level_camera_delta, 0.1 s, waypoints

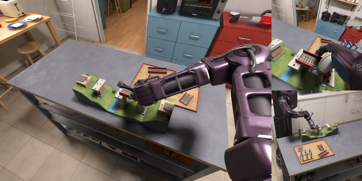R -15 458 378, -42 89 19, 40 0 92, 39, tips 13 13 104, 20 65 105, 6 65 105, -9 36 47, -18 35 43. Base. Head -12 49. Camera 603, 0 76 65, 100 0 0

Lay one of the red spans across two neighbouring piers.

R501501500500500500485t502515498i499493499m500494498r500500500l501499501 B500500500 E500500
